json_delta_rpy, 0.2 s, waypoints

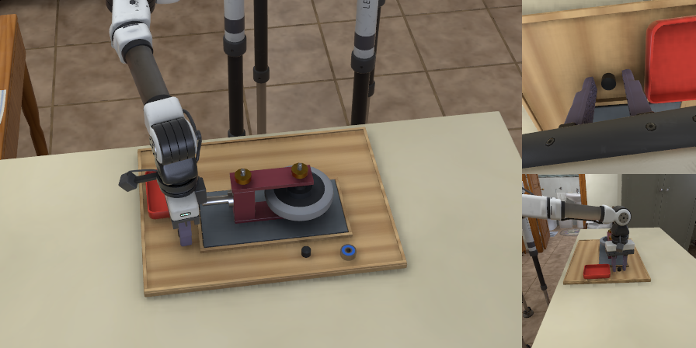R 817 -82 24, 0 0 -100, -89 -46 0, 34. Base. Camera 1763 281 1227, -67 -15 -73, -21 98 -1

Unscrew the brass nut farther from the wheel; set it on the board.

{"arm": {"position": {"x": 0.0, "y": 1.0, "z": 20.0}, "rotation": {"roll": 0.0, "pitch": 0.0, "yaw": -0.5}, "grip": 0.36}, "base": {"forward": 0.1, "left": 0.0, "turn_left": 0.0}}
